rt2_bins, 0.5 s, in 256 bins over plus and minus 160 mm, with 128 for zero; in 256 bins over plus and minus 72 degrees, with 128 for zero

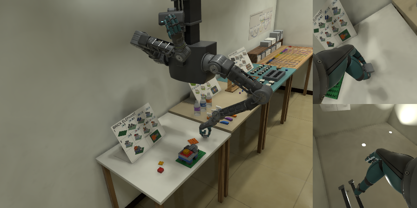R 396 159 1700, 11 -41 91, 63 73 25, 96, tips 15 -12 123, 21 106 124, 4 106 125, -13 107 122. L 51 147 797, -1 1 -100, -41 91 1, 15, tips 15 -24 124, 16 -65 125, 7 -44 71, -10 -40 63. Base. Camera 1350 999 1862, -62 -64 -44, -68 73 -11

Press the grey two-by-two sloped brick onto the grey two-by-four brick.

0 128 128 128 128 128 128 0 128 128 128 128 128 128 128 128 128 128 128 128 197 140 168 128 128 111 254 128 128 128 128 129 128 128 128 125 128 128 125 128 128 128
